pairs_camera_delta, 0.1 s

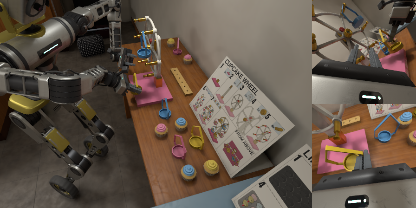R -85 -65 1024, 76 30 58, 26 68 -69, 2. L -118 -230 1115, 58 28 -76, -23 96 17, 32. Base. Camera 768, 0 -72 -70

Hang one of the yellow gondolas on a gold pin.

R: position x=+9 y=-1 z=+6 rotation rx=+0.1 ry=+0.6 rz=-0.8 grip=-2 | L: position x=+0 y=+0 z=+0 | base forward=+0 left=+0 turn_left=+0.0
